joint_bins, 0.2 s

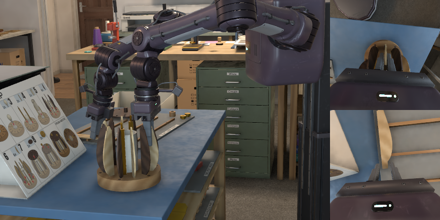R joints 89 20 -112 59 -67 -4 -15, 649 -202 35, 21 -15 -96, -56 -83 1, 31. L joints 111 40 -121 97 -71 14 123, 506 217 123, -1 0 -100, 39 92 0, 8. Torso joints 772. Base. Camera 668 1697 574, -14 -96 -24, -99 15 -4

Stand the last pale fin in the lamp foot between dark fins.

125 127 127 124 131 128 126 71 128 128 128 128 128 128 128 45 128 128 128 128
